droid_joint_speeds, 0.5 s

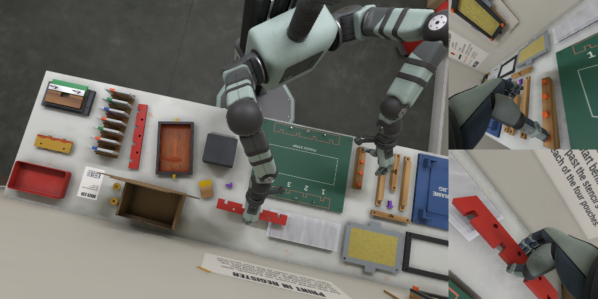R joints 146 18 -1 116 29 10 17, 506 -373 53, 3 -4 -100, 78 -62 5, 32, tips 13 13 105, 17 58 106, 3 58 105, -11 57 102. L joints 140 15 42 109 44 1 -2, 536 102 113, 0 0 -100, -100 0 0, 81, tips 13 10 103, 18 -89 104, 3 -89 105, -11 -90 102. Torso joints 635. Base. Camera 392 -438 1097, -14 8 -99, 46 89 1

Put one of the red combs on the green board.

[-0.09, -0.56, 0.54, -0.07, 0.29, -0.31, 0.58, 0.79, 0.000, 0.000, 0.000, 0.000, 0.000, 0.000, 0.000, 0.000, 0.000, 0.000, 0.000, 0.000, 0.00, 0.00, 0.00, 0.00, 0.00, 0.00, 0.00, 0.00, 0.000, 0.000, 0.000, 0.000, 0.000, 0.000, 0.000, 0.000, 0.000, 0.000, 0.000, 0.000, 0.000, 0.000, 0.000, 0.000]
